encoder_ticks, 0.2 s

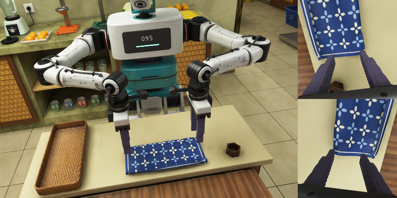R joints 88 29 -86 91 88 -92 -32, 494 -119 74, 1 0 -100, 100 6 1, 56. L joints 88 34 -85 97 88 -93 -24, 476 144 74, 1 0 -100, -100 -6 -1, 56. Torso joints 281. Base. Camera 1141 -35 694, -83 2 -55, 7 99 -8
3051,2377,1066,3078,3049,996,1683,56,3044,2437,1076,3146,3048,986,1773,56,281,0,0,2048

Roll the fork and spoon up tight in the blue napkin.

3040,2402,1067,3131,3049,996,1711,56,3033,2460,1077,3200,3047,988,1802,56,281,0,0,2048
